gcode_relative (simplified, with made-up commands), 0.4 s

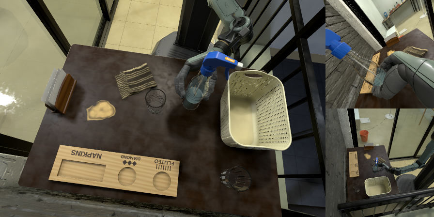R 645 109 884, 93 22 -30, 18 -97 -17, 54, tips 19 22 148, 27 93 150, 5 97 150, -16 101 145. Base. Camera 929 70 1401, -36 -7 -93, -35 93 6

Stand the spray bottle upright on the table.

G91 G1 X-0.2 Y0.3 Z-37.5 A0.0 B0.0 C0.0 S39.1
M100 (thumb) 1.0 -0.3 0.0
